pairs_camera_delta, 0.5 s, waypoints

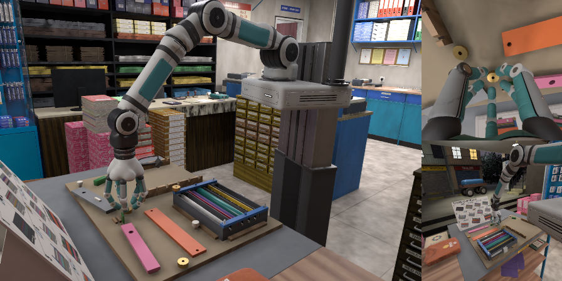R -251 190 927, -3 96 27, -51 22 -83, 34, tips 0 -24 146, 23 -8 147, 15 20 146, -15 21 146, -23 -7 146. Base. Camera 485, 2 -96 -27

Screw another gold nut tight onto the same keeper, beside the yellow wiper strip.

position x=+0 y=+15 z=+1 rotation rx=+0.6 ry=-0.7 rz=-0.2 grip=-1 thumb thumb_x=+0 thumb_y=-1 thumb_z=+0 index index_x=+0 index_y=+0 index_z=+0 middle middle_x=+0 middle_y=+0 middle_z=+0 ring ring_x=+0 ring_y=+0 ring_z=+0 little little_x=+0 little_y=+0 little_z=+0
